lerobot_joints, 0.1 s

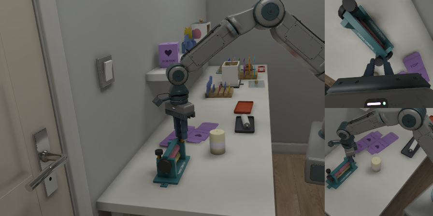R joints -13 39 15 88 -12 55 -31, 581 230 106, 0 0 -100, 90 -44 0, 24. Torso joints 544. Base. Camera 121 1201 543, 46 -84 -30, -89 -45 -8
{"j1.pos": -13.5, "j2.pos": 39.0, "j3.pos": 15.5, "j4.pos": 87.8, "j5.pos": -11.9, "j6.pos": 55.0, "j7.pos": -31.2, "grip.pos": 22, "t1.pos": 543.5, "forward.pos": 0.0, "left.pos": 0.0, "turn_left.pos": 0.0}

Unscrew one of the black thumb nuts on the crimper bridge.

{"j1.pos": -8.9, "j2.pos": 39.8, "j3.pos": 22.4, "j4.pos": 88.3, "j5.pos": -17.7, "j6.pos": 54.8, "j7.pos": -56.4, "grip.pos": 0, "t1.pos": 543.5, "forward.pos": 0.0, "left.pos": 0.0, "turn_left.pos": 0.0}
